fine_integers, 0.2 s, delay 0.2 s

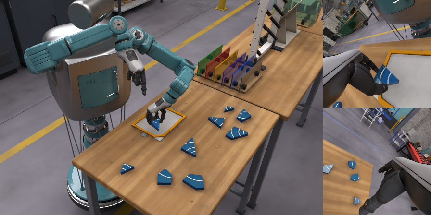R 485 16 372, 0 0 -100, 100 0 0, 72, tips 15 -12 123, 15 106 124, 6 44 75. L 398 163 62, 1 0 -100, 24 97 0, 23, tips 15 -21 124, 15 -73 125, 6 -45 63. Base. Camera 1354 -453 1028, -66 44 -61, 54 84 3
48496,1640,37236,-22223,-22201,23,7198,1511,-1229,12299,1549,10552,12379,607,4388,7459,39775,16251,6206,3783,31124,18,2257,1510,-2131,12437,1522,-7288,12523,623,-4489,6270,0,0,0

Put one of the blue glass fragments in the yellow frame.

48464,1606,37253,-22217,-22197,18,7179,1500,-1198,12309,1569,10561,12423,618,4402,7382,34557,17761,6287,15141,27564,77,761,1609,-3507,12144,1634,-6114,12331,625,-4494,6265,0,0,0
